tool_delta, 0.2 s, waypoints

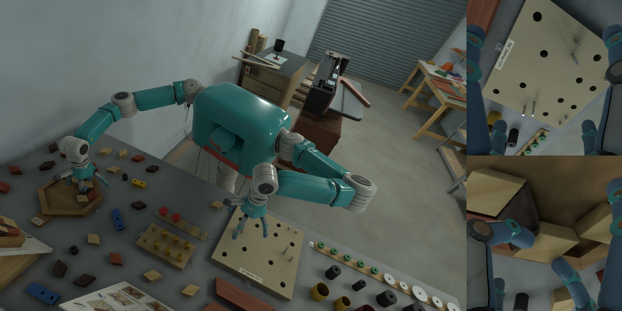R -464 851 637, 0 100 0, -12 0 99, 27, tips 0 -21 111, 75 0 122, 0 19 111, -76 0 122. L 177 656 419, 0 100 -1, -81 0 58, 126, tips 0 73 123, 73 0 123, 0 -73 123, -73 0 123. Base. Camera 893, 13 66 74, 98 -19 0

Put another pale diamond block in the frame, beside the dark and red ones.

R499500506500500500485t500512492i501500500m500482488r500500500 L500500500
